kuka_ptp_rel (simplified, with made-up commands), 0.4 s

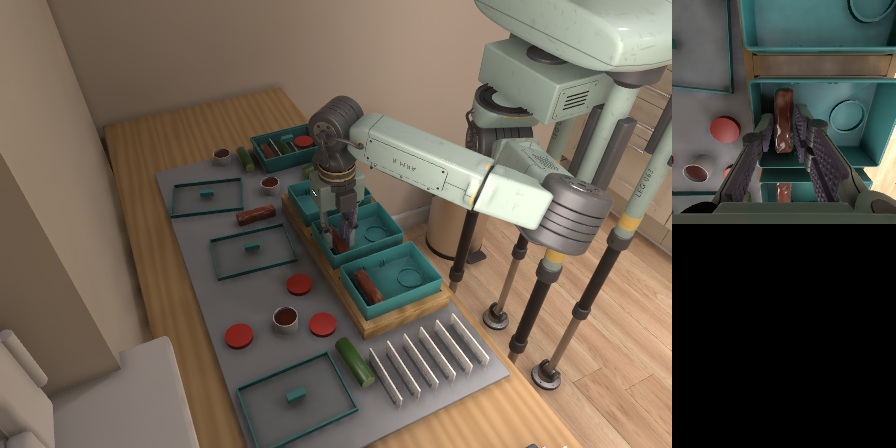R joints -68 106 72 120 67 97 34, 610 31 68, 0 0 -100, -100 0 0, 26. Torso joints 572. Base. Camera 897 640 715, -31 -67 -67, -90 43 0

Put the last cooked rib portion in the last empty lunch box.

PTP_REL {A1 0.02, A2 0.34, A3 -0.52, A4 -0.36, A5 -0.52, A6 0.36, A7 0.10}
